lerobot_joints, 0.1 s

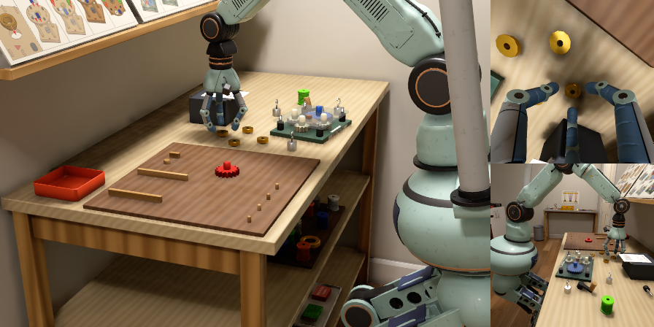R joints 15 30 89 3 50 -17, 508 -141 34, 0 -1 -100, 100 0 0, 47, tips 0 -32 147, 28 16 147, -27 16 147. Torso joints 155. Base. Camera -100 1387 554, 32 -88 -36, -94 -33 -1
{"j1.pos": 15.0, "j2.pos": 30.0, "j3.pos": 89.2, "j4.pos": 3.4, "j5.pos": 49.8, "j6.pos": -16.6, "grip.pos": 33, "thumb_x.pos": 0.0, "thumb_y.pos": -32.3, "thumb_z.pos": 147.0, "index_x.pos": 27.6, "index_y.pos": 15.8, "index_z.pos": 146.9, "middle_x.pos": -26.7, "middle_y.pos": 15.6, "middle_z.pos": 146.5, "t1.pos": 155.2, "forward.pos": 0.0, "left.pos": 0.0, "turn_left.pos": 0.0}

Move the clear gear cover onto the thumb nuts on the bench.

{"j1.pos": 15.6, "j2.pos": 26.9, "j3.pos": 89.2, "j4.pos": 3.4, "j5.pos": 53.0, "j6.pos": -13.1, "grip.pos": 63, "thumb_x.pos": 0.0, "thumb_y.pos": -53.1, "thumb_z.pos": 146.7, "index_x.pos": 46.3, "index_y.pos": 26.7, "index_z.pos": 146.6, "middle_x.pos": -46.1, "middle_y.pos": 26.5, "middle_z.pos": 146.2, "t1.pos": 155.3, "forward.pos": -0.1, "left.pos": 0.1, "turn_left.pos": 0.0}
